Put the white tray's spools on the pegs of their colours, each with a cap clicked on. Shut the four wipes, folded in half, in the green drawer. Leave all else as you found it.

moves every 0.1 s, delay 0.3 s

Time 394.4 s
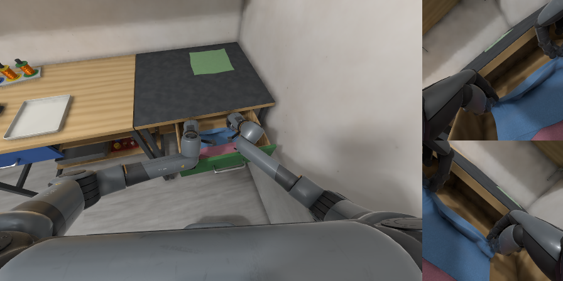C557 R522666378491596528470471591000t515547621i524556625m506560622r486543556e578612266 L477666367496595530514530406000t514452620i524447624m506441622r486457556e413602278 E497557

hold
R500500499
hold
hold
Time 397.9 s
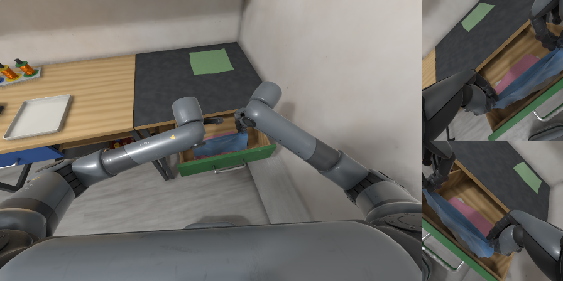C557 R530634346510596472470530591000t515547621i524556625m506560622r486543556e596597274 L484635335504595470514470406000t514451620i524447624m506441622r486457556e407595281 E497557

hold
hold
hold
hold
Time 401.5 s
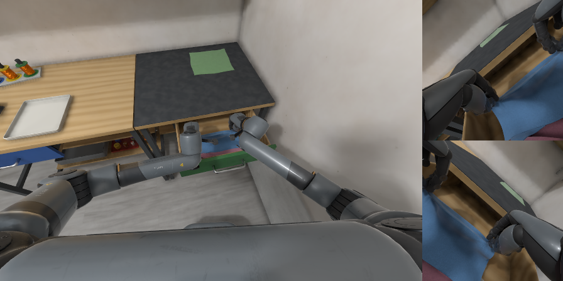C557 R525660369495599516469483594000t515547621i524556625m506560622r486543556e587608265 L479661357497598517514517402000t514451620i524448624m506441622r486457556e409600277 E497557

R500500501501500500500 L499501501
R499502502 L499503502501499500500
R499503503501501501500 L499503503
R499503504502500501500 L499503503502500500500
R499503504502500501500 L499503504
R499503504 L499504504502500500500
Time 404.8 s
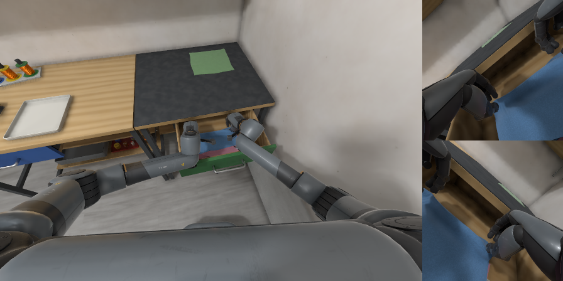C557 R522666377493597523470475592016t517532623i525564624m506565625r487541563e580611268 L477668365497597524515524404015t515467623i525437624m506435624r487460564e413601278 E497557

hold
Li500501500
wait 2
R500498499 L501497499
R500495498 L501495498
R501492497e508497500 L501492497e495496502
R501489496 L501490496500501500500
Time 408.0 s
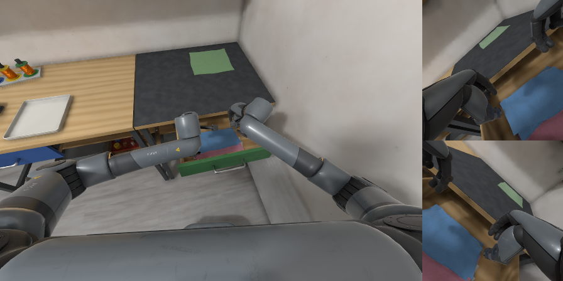C557 R525644368498600506469493595030t517524624i526570625m506570625r487541567e591602272 L479645357499600506514507401030t517476623i526430625m506430624r487460566e406594281 E497557

R515490534498502499500t500498500i500502500m500501500 L512490537498502500500t500503500m500497500e521488523
R517498538498503500500t500497500i500503500m500503500 L515498542499502500500i500498500
R517502537 L515502542499503500500t500502500i500498500m500498500
R517503536499502500500t500498500i500502500m500502499 L515503541499503500500
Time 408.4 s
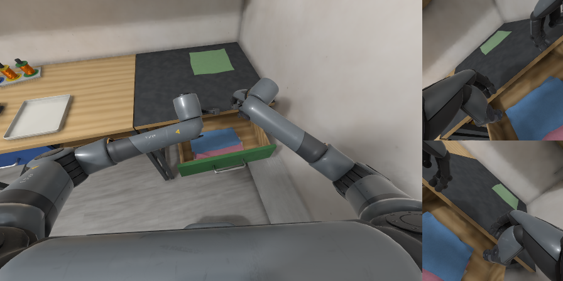C557 R528632376499600504471496596037t516520624i526574625m506574625r487541567e591597280 L481634365500600503513503401038t517480623i526426625m506426624r487460566e409589288 E497557

R517503536t500498500m500502499 L514503541500502500500t500501500i500498500m500499500
R515503534500502500500i500501500 L513503538500502500500t500501500i500499500
R514503530500502500500i500501500m500501500 L512504534500502499500m500499500
R511502523 L510503527500502499500
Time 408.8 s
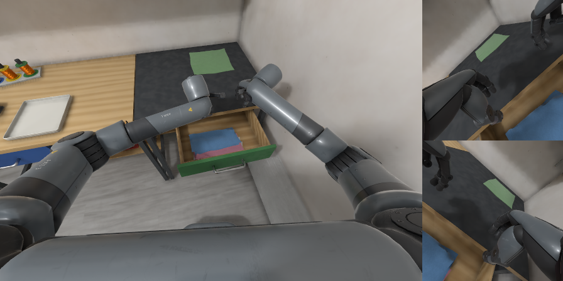C557 R534632390499600501473499596042t516518624i526576625m506576625r487541567e586592289 L486634380500600501509501400043t517483623i526424625m506423624r487460566e421585297 E497557

R508501516500501499500 L506502518
R503500508 L503500509
hold
hold
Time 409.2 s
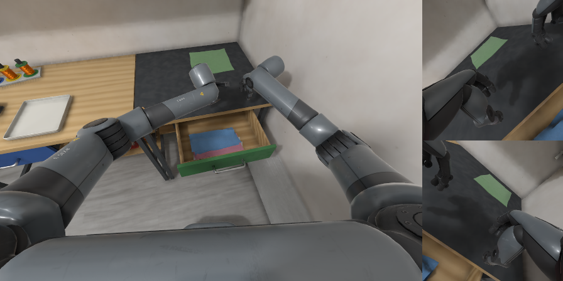C557 R541634404499600499476500597045t516516624i526578625m506578624r487541567e580588297 L492635397500600499506499400045t517484623i526422625m506422624r487460566e435581303 E497557

hold
hold
Re497504499
R500500500e490510497
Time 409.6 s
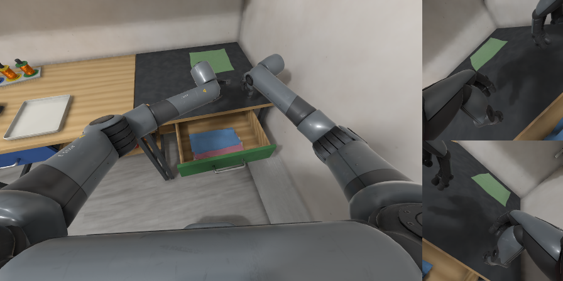C557 R542634407500600499476501597045t516516624i526578625m506578624r487541567e578586299 L493635399500600500506500400045t517484623i526422625m506422624r487460566e438580304 E497557

R500501500e485514496 L500500500
Re483514496
Le499497501
Re494504498
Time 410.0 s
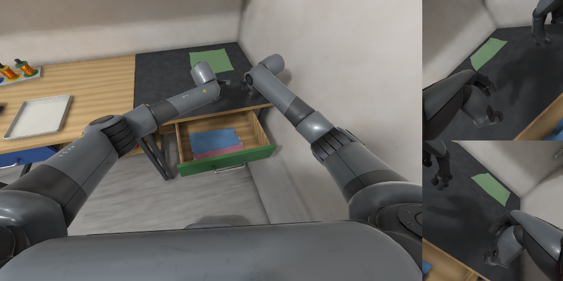C557 R542634407500600500476500597045t516516624i526578625m506578624r487541567e577588298 L493635399500600500506500400045t517484623i526422625m506422624r487460566e438580303 E497557

hold
R500500499
hold
R499500500 L499500500
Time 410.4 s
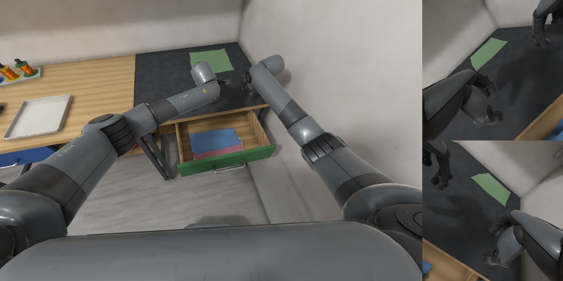C557 R542634407500600500476500597045t516516624i526578625m506578624r487541567e572592297 L493635400501600500506500400045t517484623i526422625m506422624r487460566e438579304 E497557

B503500500
B509500500
B518500501
B528500503
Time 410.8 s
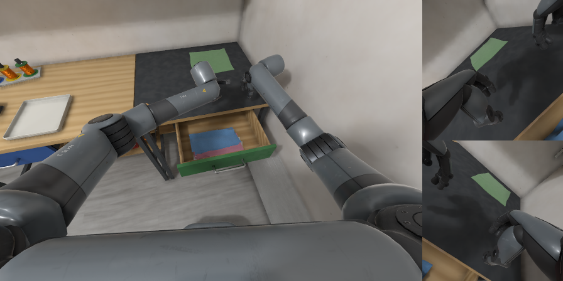C557 R542634407500600500477500597045t516516624i526578625m506578624r487541567e571592297 L493635400500600500506500400045t517484623i526422625m506422624r487460566e438579304 E497557

B536500505
B544500506
B551500506
B556500506
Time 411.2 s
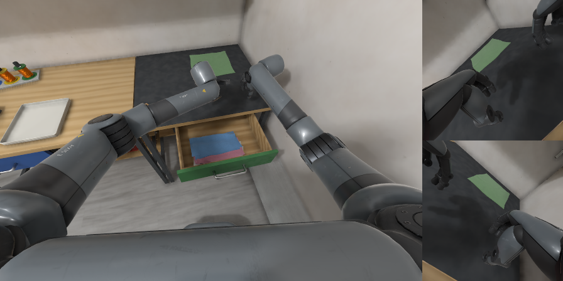C557 R541633407500600500477500597045t516516624i526578625m506578624r487541567e571592296 L493635400500600500506500400045t517484623i526422625m506422624r487460566e438579303 E497557

B560501507
B563501508
B565501507
B565500505
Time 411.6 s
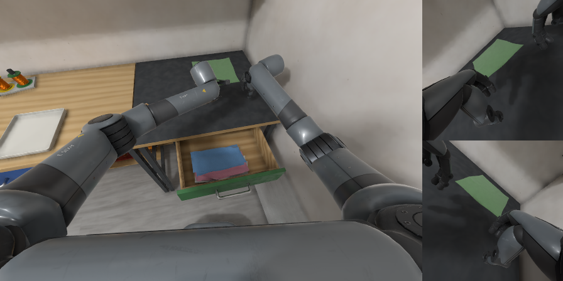C557 R542633407500600500477500597045t516516624i526578625m506578624r487541567e572592294 L493635400500600500506500400045t517484623i526422625m506422624r487460566e438579301 E497557

B563500506
B560500506
B557501507
B552500506
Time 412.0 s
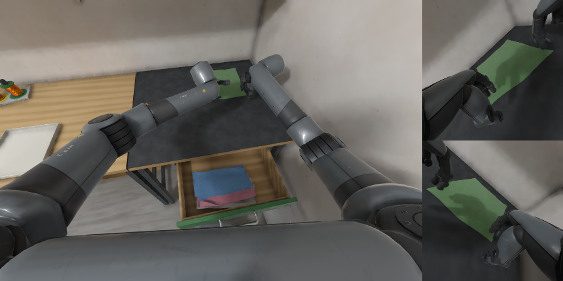C557 R542634407500600500477500597045t516516624i526578625m506578624r487541567e572592294 L493635399501600500506500400045t517484623i526422625m506422624r487460566e438579300 E497557

B545500504
B537500503
B529500503
B520500502
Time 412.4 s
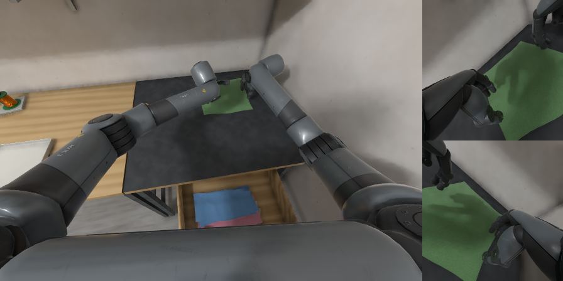C557 R542634407500600499476501597045t516516624i526578625m506578624r487541567e572592294 L493635399501600500506500400045t517484623i526422625m506422624r487460566e438579301 E497557

B511500501
hold
hold
hold
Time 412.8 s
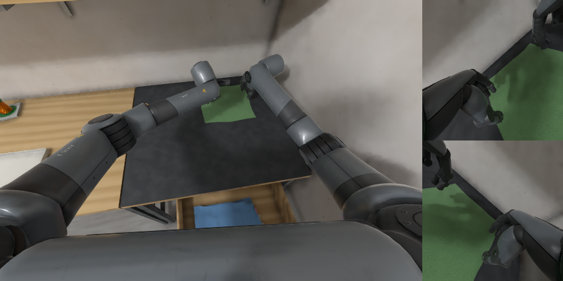C557 R542634407500600499476501597045t516516624i526578625m506578624r487541567e571592296 L493635399500600500506500400045t517484623i526422625m506422624r487460566e438579303 E497557

hold
hold
hold
R500502500 L500501500
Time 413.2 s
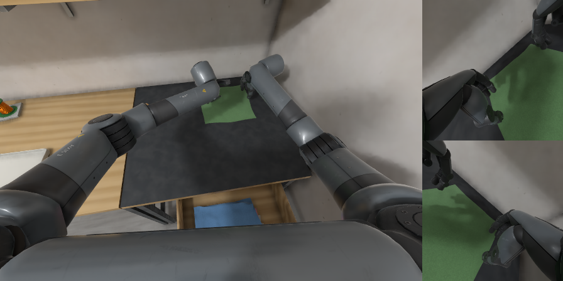C557 R542633407500600500476500597045t516516624i526578625m506578624r487541567e571592298 L493635400500600500506500400045t517484623i526422625m506422624r487460566e438579304 E497557

R500503500 L499503501
R499505501 L499505502
R499506502 L498506502
R499505502 L499506502
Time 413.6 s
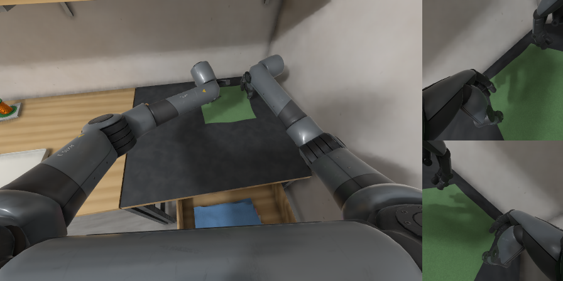C557 R542634407500600500477500597045t516516624i526578625m506578624r487541567e571592297 L493635400500600500506500400045t517484623i526422625m506422624r487460566e438579304 E497557

R499504501 L498505501
R500505500 L499504501
R500506501 L499505501
R500506501 L499506502
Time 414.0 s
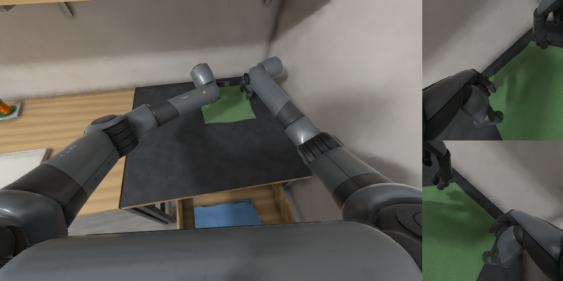C557 R541636408500600500476500597045t516516624i526578625m506578624r487541567e570592298 L492638401500600500506500400045t517484623i526422625m506422624r487460566e439580304 E497557

R500505501 L499506502
R500506500 L500505501
R500505500 L499505500
R500505500 L499505500
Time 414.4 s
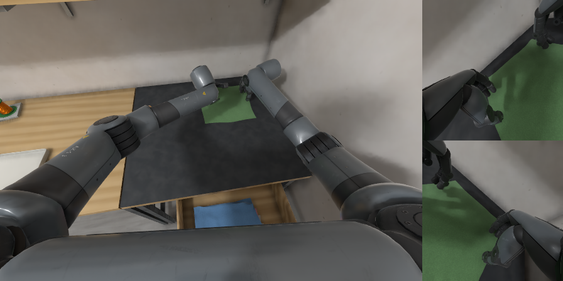C557 R541639408500600500476500597045t516516624i526578625m506578624r487541567e569592298 L492640401500600500506500400045t517484623i526422625m506422624r487460566e440580303 E497557

R500505500 L500505500
R500505500 L500505500
R500503500
hold
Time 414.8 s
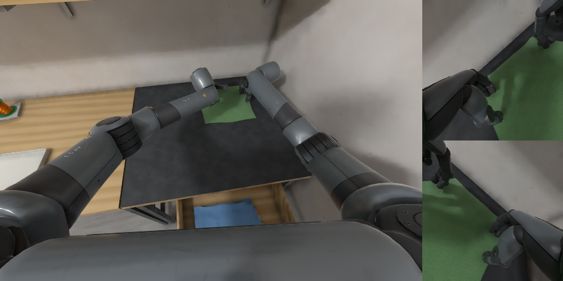C557 R541641408500600500476500597045t516516624i526578625m506578624r487541567e569592298 L492642401500600500506500400045t517484623i526422625m506422624r487460566e441581303 E497557

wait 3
L500500500
R500501500 L500501500
R500503500 L500502500
R500503500 L501503500
R500503499 L500503500
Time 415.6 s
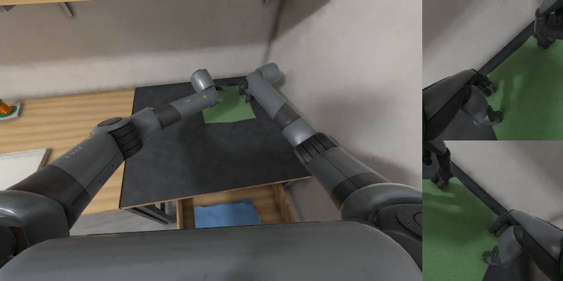C557 R541642408500600500476500597045t516516624i526578625m506578624r487541567e568592298 L491644401500600500506500400045t517484623i526422625m506422624r487460566e442581303 E497557

R500504499t501499500 L500503500t500501500
hold
R500505500
L500504500m500500501
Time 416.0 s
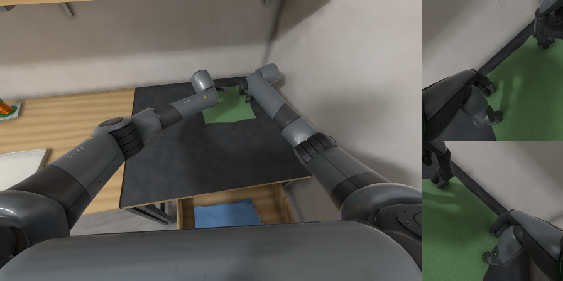C557 R541643409500600500476500597045t516516623i526578625m506578624r487541567e568593298 L492644402500600500506500400045t517484623i526422625m506422624r487460566e442581303 E497557

Rm500501501 Lt501501501i500499500
Ri500501500
hold
L500504500
Lt501502500
Rt501499501
Rt501504500i500495500m500495500 Lt500495500i500505500m500505500
Rt500505500 Lt500495500
Rm500495500 Lm500506500
Rt500505500i500495500m500499500 L500504500t500494499i500505500m500506499
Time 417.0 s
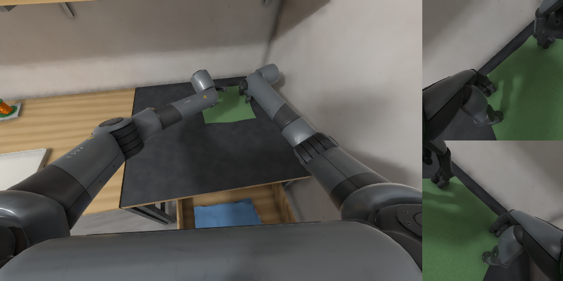C557 R541643409500600500476500597045t516516623i526578625m506578625r487541567e568593299 L492644402500600500506500400045t517484624i526422625m506422625r487460566e442581303 E497557

Ri500495500 Lm500506499
Rt501505500i500495500 Lt501495500i500505500m500501500
R500504500t501506500i500495500 Lt501495500i500505500
R500505500i500495500
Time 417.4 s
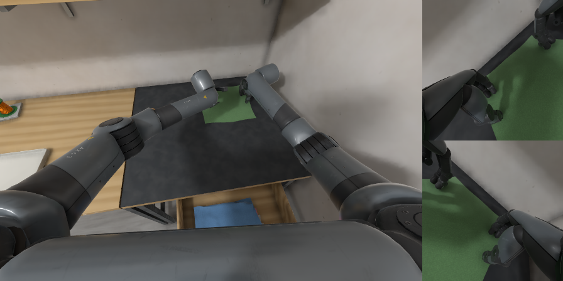C557 R541643409500600500476500597040t516517624i526573625m506576625r487541567e568593299 L492644402500600501506501400039t516482624i526427625m506425625r487460566e442581303 E497557

Rt500506500i499495500 Lt501494500i500505500m500498500
Rt500502500i499494500 Lt501494500i499505500
Ri499494500 Lt501497500i499506500
Rt501502499i499493499 Lt501498500i499506500
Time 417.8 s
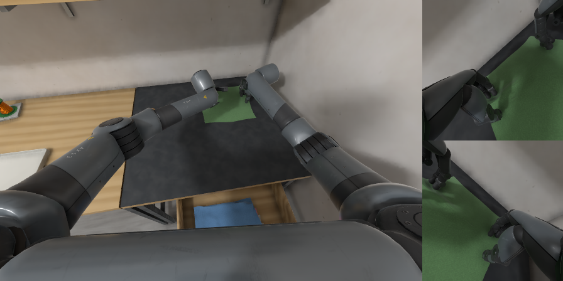C557 R541643409500600500476500597036t516519624i525567625m506577625r487541567e568593299 L492644402500600500506500400033t516480624i525432625m506427625r487460566e442581304 E497557

Rt501509498i500495498m500497499 Lt501499499i499507499
R501505499t502520496i499490497m500491498r500500498 Li499508499
Rt503529491i499485494m500487496r500500497 Lt501494499i500505499m500502500
Rt503527490i499484494m500487496 Lt501482496i499510497m500507498r500500498
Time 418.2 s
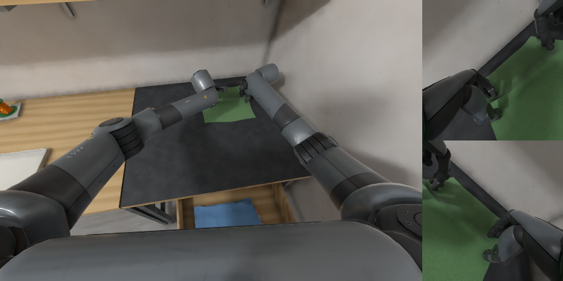C557 R541643409500600500476500597033t516520624i525564626m506576625r487541567e568593299 L492644402501600500506500400031t516479624i525436625m506426625r487460566e443581303 E497557

Rt502519492i499487495m500490497r500500497 Lt503472492i499515494m500513496r500500497
R501503499t502515494i499488496r500500497 L499503498t503471489i499517493m500514495
Rt502515494i499487496m500496499 Lt502481492i499512495m500510497r500500497
R501504500t503516494i499486496m500496500r500500497 L499501500t499514505i500495502m500497504r500500503
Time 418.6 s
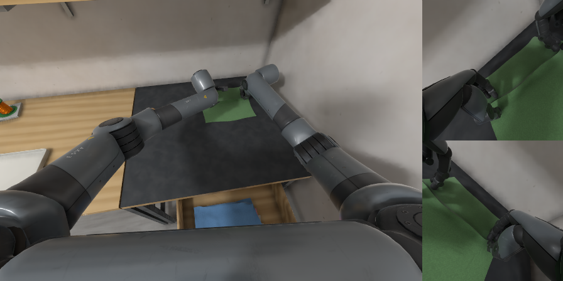C557 R541643409500600500476500597001t518542619i524555622m506563621r487541564e568593298 L492644402501600501506501400022t517472623i525439625m506428624r487460566e442581303 E497557

Rt503517493i499484495m500495500 L499502501t499515505m500497505
Rt503518492i499484494m500495499r500501497 L499503501m500499504
Rt503519491i499482493m500494498r500501497 Lm500503501
Rt504520491 Lm500504500
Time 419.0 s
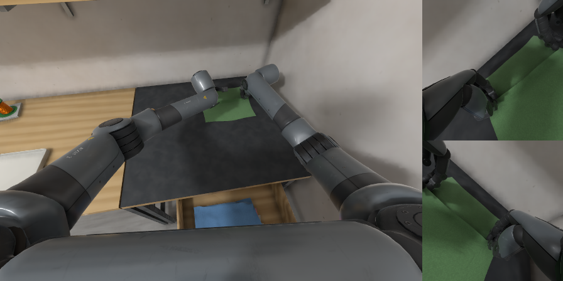C557 R541643409500600500476500597000t517543619i524554624m506558620r487541561e568593298 L492644402501600500506500400000t517459620i524445623m506440621r487460563e442581303 E497557

Rr500501498 Lt500504500m500505500
Rt504521491i499482493m500494498 Lm500505500
R501505499t504521490 Lt500497500i500501500m500501500
Rt504522490i498481492m500493497 Lt501484496i499507498m500506497r500500498
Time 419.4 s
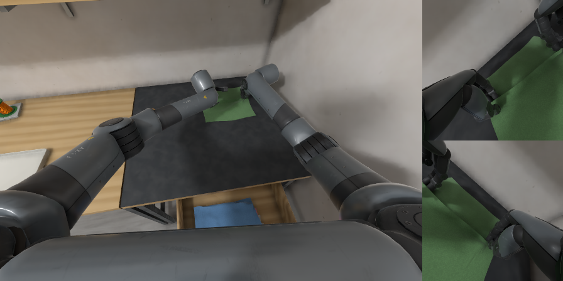C557 R541643409500600500476500597000t516544620i524552624m506556621r487542557e568593299 L492644402500600501506501400012t517470623i524442624m506440625r487460567e443581303 E497557

Rm500493497 Lt503473491i499512495m500511494r500500497
Rt504523489i498481492m500493497 Lt503471488i499514494m500514493
R502505499 Li499513495r500500497
Rm500492496 Lr500500497
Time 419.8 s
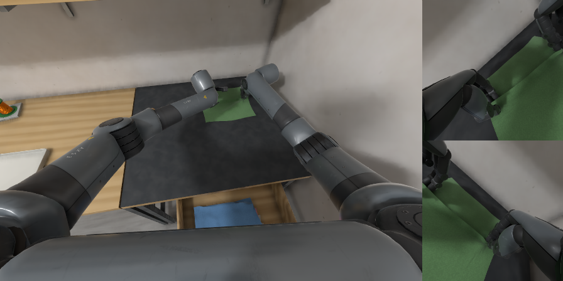C557 R541643409500600500476500597000t516543621i524552625m506555621r486543556e568593299 L492644402500600501506501400009t517468623i524443624m506442624r487460566e443581303 E497557

Rt505525488i498481491 Lt503480491m500509496
Rm500492496 Lt503479490i499514494r500500497
Li499515494m500510495
Lr500500497
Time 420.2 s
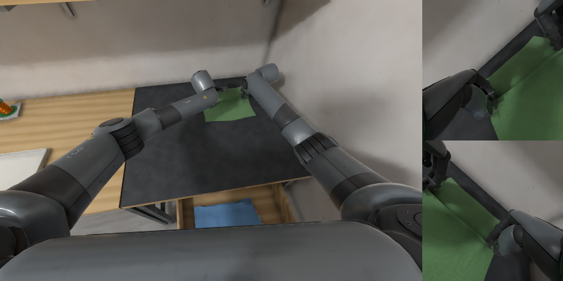C557 R541642409500600500476500597000t516543621i524551625m506555622r486543556e568593299 L492644402501600501506501400000t517458620i524445624m506448622r487460562e443581303 E497557

L500503500499500501500m500510495r500499497
Lt503478490
Li499515494m500510495
R502504499 L500502499i499516494r500499499
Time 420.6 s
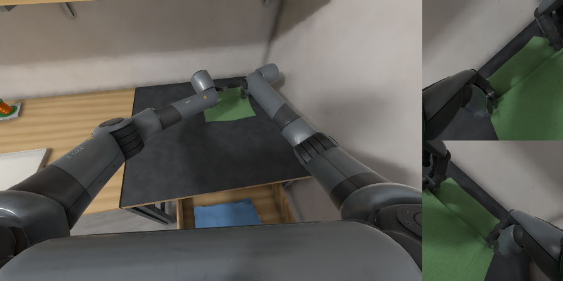C557 R541642409500600500476500597000t516544621i524551625m506555622r486543556e568593299 L492644402501600501506501400000t517458621i524445624m506448622r487460559e443581303 E497557

R502501499 L500499499t503477489m500511494
R502497499 L500495500r500499499
R501492500 L500489500i499517493
R500487500 L500484499t504476489m500511494
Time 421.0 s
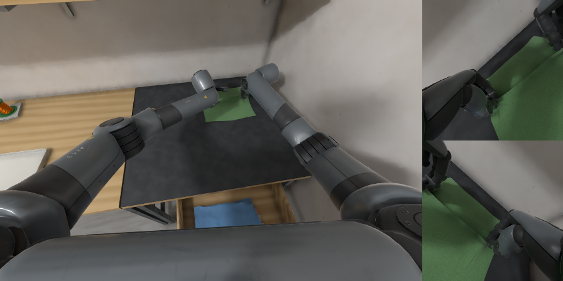C557 R541642409500600500476500597000t516544621i524551625m506555622r486543556e568593299 L492644402500600500506500400000t517458621i524445624m506448623r487459557e443581303 E497557

R500484499 L500484498
R500484499 L500484498500499500500m500512494
R501484499 L500484498
R500484499 L500483499t504476488i499517492
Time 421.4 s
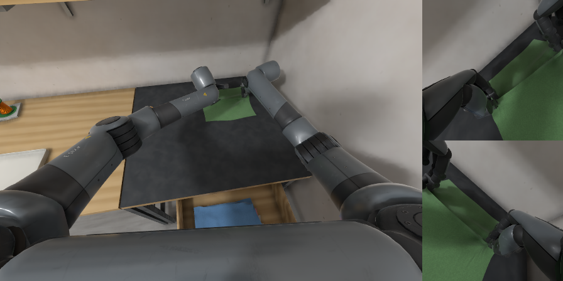C557 R541639408500600500477500597000t515545621i524550625m506555622r486543556e569592298 L492640401500600500506500400000t517458621i524446625m506449623r486457556e441580303 E497557

R500484499 L499484499t504475488
R500484499 L499484498
R500484499 L500485498
R500484499 L500484499
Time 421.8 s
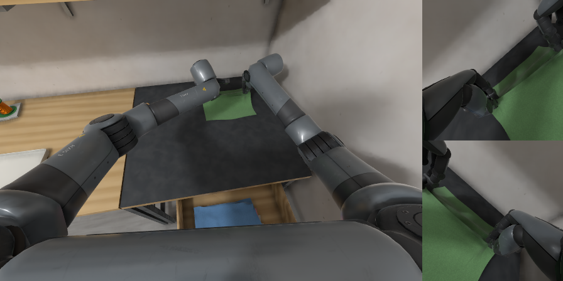C557 R541633408500600500477500597000t515545621i524550625m506555622r486543556e570592298 L492633401500600500507500400000t517458622i524446625m506449623r486457556e438579304 E497557

R500484499 L500484499
R500484499 L500484498
R500484499 L500484498i499518492e495492503
R499484498500499500500 L500485498
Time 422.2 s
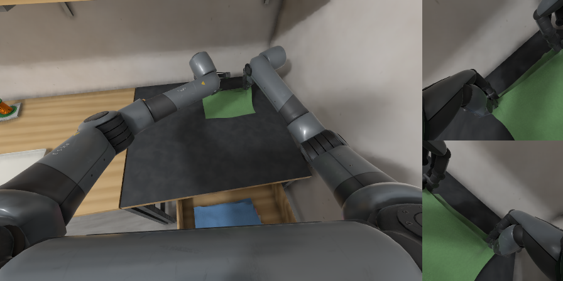C557 R541626407500600500477500597000t515545621i524550625m506555622r486543556e572590299 L492627400500600500507500400000t517458622i524446625m506449623r486457556e437577305 E497557

R499485496 L500485496
R500486494 L500485494500499500500m500512493
R500487492 L500486492
R500487492 L499488491
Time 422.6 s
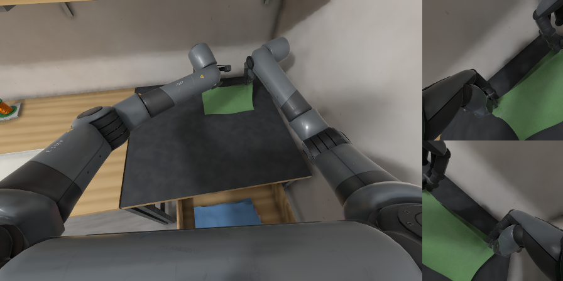C557 R541620407500600500477500597000t515545621i524550625m506555622r486543556e572589299 L492621400500600500507500400000t517458622i524446625m506449623r486457556e435574306 E497557

R500488492 L499489491
R500491493 L500491493
R500493495 L500493495
R500495497 L500495496
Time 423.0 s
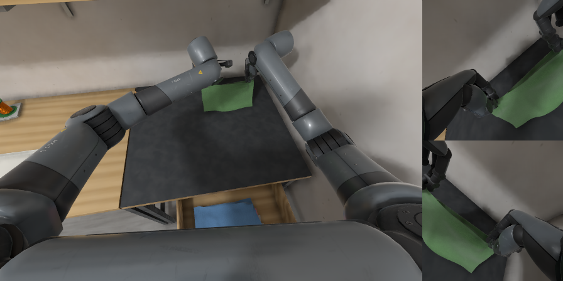C557 R540614404500600500476500597000t515545621i524550625m506555622r486543556e574589299 L492615397500600500508500400000t517458622i524446625m506449623r486457556e432574306 E497557

hold
hold
hold
hold
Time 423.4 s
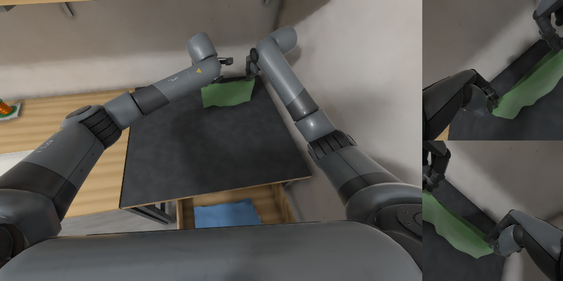C557 R540610402500600500476500597000t515545621i524550625m506555622r486543556e576589298 L492611394500600500508500400000t517458622i524446625m506449623r486457556e430574305 E497557

hold
B497500500
B488500501
B475500501
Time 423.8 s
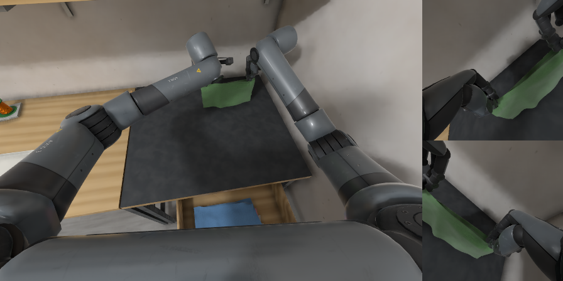C557 R540610402500600500476500597000t515545621i524550625m506555622r486543556e576589298 L492611394500600500508500400000t517458622i524446625m506449623r486457556e430574305 E497557

B463500501
B453500500
B445500501
B438500501
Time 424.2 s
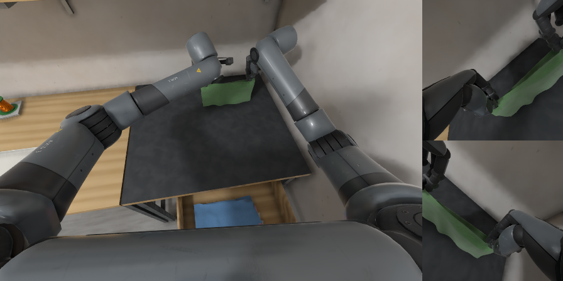C558 R540611401500600499476501597000t515545621i524550625m506555622r486543556e576589296 L492612393500600499508499400000t517458622i524446625m506449623r486457556e430573303 E497557

B435500502
B434500502
B437500502
B441500501
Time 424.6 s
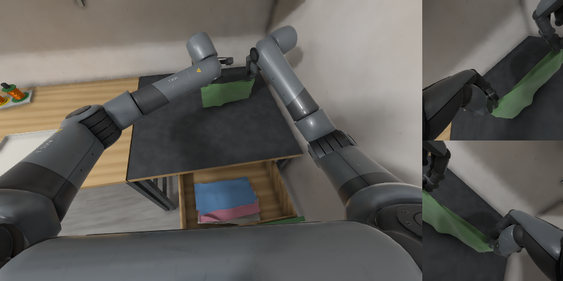C557 R540610402500600500476500597000t515545621i524550625m506555622r486543556e575589298 L492611394500600500508500400000t517458622i524446625m506449623r486457556e430574305 E497557

B447500501
B456500501
B467500501
B479500500
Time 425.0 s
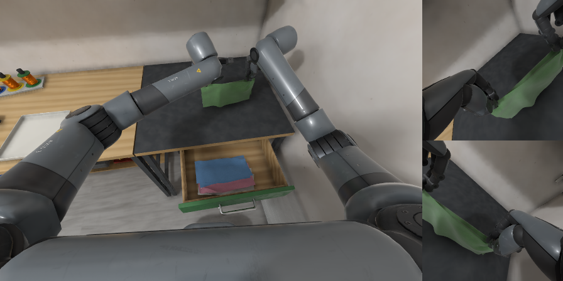C557 R540610402500600500476500597000t515545621i524550625m506555622r486543556e576589299 L492611394500600500508500400000t517458622i524446625m506449623r486457556e430574306 E497557

hold
hold
hold
R500501500 L500501500 B499500500
